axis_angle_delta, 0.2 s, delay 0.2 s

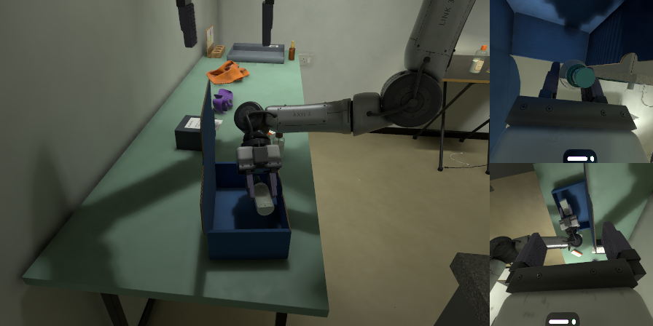R 442 65 1260, 1 6 -100, 63 -77 -4, 94. L 340 59 915, 48 59 -65, -77 63 0, 37. Base. Camera 766 390 1355, -62 -55 -56, -67 74 1

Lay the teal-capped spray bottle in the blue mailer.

right position: 0.0 0.0 0.0
left position: 0.4 0.6 -5.4; rotation: -0.89 0.43 0.14 0.1; gripper: 3.5
base: 0.0 0.0 0.0
